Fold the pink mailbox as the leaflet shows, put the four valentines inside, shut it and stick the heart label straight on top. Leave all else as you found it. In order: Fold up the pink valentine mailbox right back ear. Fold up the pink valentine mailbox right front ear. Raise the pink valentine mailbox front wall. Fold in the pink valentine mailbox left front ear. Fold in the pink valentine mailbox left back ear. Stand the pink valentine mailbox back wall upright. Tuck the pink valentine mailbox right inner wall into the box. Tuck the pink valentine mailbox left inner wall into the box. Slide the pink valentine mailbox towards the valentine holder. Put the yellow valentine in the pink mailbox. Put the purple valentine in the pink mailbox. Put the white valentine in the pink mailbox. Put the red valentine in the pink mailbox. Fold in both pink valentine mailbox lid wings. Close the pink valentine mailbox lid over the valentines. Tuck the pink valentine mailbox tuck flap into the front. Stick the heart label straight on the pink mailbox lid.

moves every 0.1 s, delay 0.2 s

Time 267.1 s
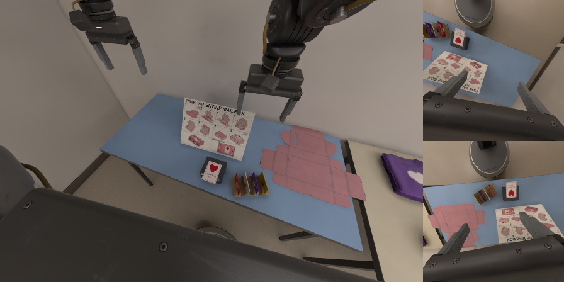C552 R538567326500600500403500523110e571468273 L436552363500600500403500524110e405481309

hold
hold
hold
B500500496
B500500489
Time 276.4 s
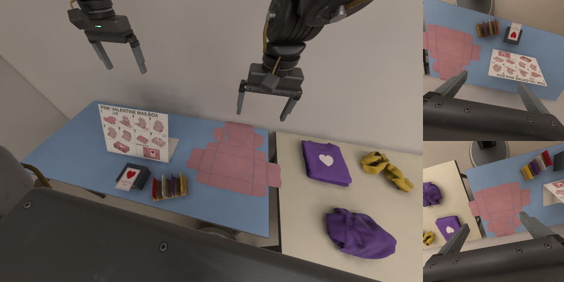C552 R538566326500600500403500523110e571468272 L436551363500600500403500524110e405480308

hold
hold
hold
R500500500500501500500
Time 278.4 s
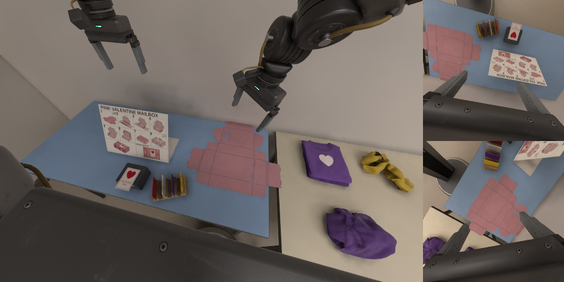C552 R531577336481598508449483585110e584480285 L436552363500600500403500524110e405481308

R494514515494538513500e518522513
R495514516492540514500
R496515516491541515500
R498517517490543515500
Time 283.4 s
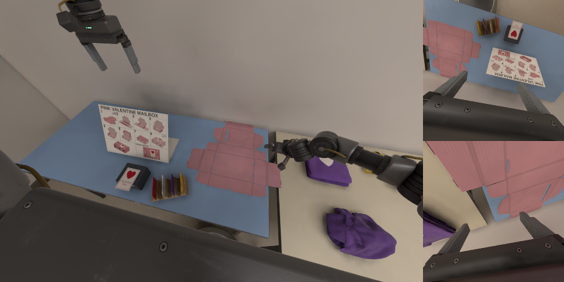C552 R590655357502582557404486523110e636578278 L430552363504600503402503520110e399482306

L472508498504495493500e467513481
L472510497505494492500e463518479
L472514496506494491500e459525478
L474518495506494490500e458531478
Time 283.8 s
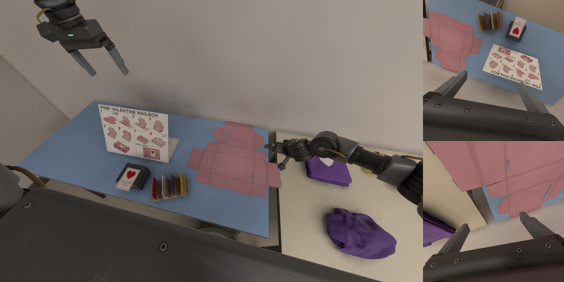C552 R590655357502582557404486523110e635578278 L420555363512599509402511514110e387487300

L478521495506495489500e459536478
L483524495506495487500e460542478
L488527495506495486500e462547478
L495529496506495485500e465553480
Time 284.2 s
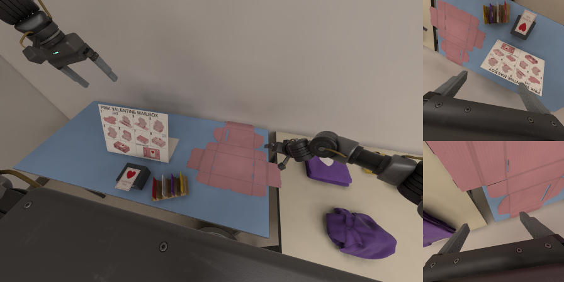C552 R590655357502582557404486523110e636578278 L410562361525595519403524507110e370498291

L503530497506495484500e470558482
L510532498506495483500e475565485
L514536499504494483500e481570489
L519543500500493483500e487572494
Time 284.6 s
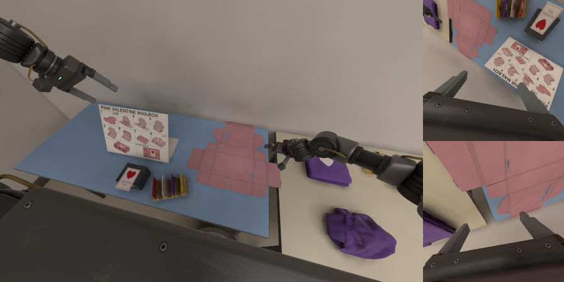C552 R590655357502582557404486523110e636578278 L409574360544585528410544504110e356519283

Re500499501 L526552500496492483500e497574501
L536557500493493484500e504573507
L555555502492495484500e514574519
L570555500491499486500e523572528
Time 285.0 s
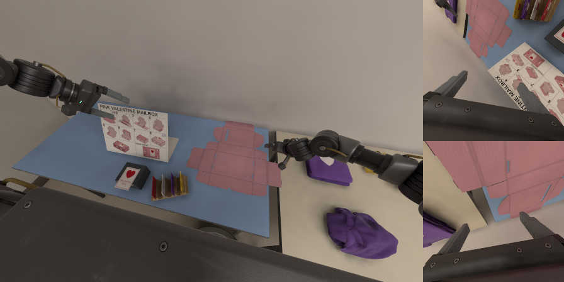C552 R590654357502582557404486523110e636578278 L416590359558574533423563495110e350546280

L579540500492502488500e530558534
L589531496493506490500e537550540
L595521491495508492500e543541544
L597513486497510495500e548532547
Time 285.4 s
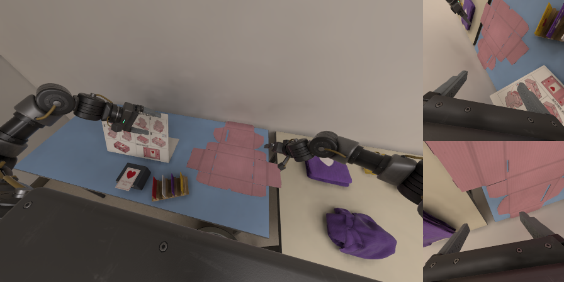C552 R590655357502582557404486523110e636578278 L445611359572565525436576486110e359574290

L597507481498512497500e552522549
L592501477499514499500e555512549
L584500473501514501500e555503546
L573501471504514505500e555496543
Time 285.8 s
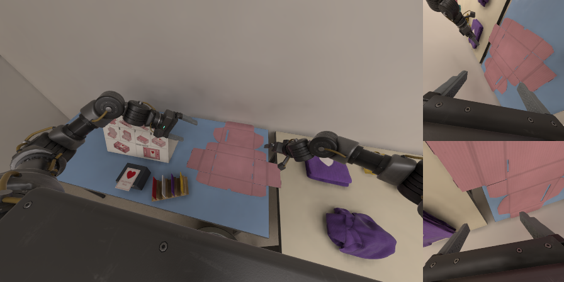C552 R590655357502582557404486523110e636578278 L483616353579561511440579492110e378588309

L560506471508514509500e553490539
L545510475511514512500e551483535
L534513479514514514500e547480530
L524513485515513515500e543477526
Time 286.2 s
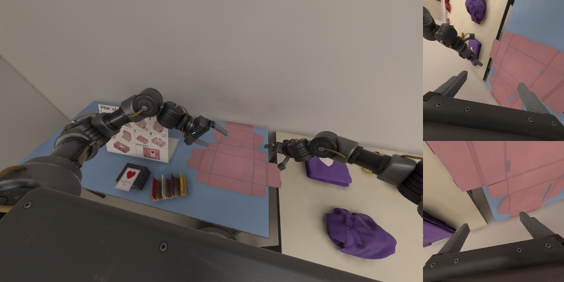C552 R590655357502582557404486523110e635578278 L511617342574567500433574510110e400587326

L517512489516512514500e540478521
L512510494516510513500e535476518
L508507497515509512500e532478514
L506505499513508510500e528479511
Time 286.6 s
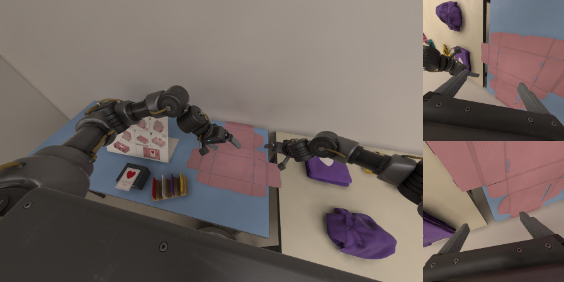C552 R590655357502582557404486523110e635578278 L521622336560580504425555536110e418579337

L504504500511507508500e522483508
L502503501510506507500e518486506
L501501501508504505500
L501500501505503503500
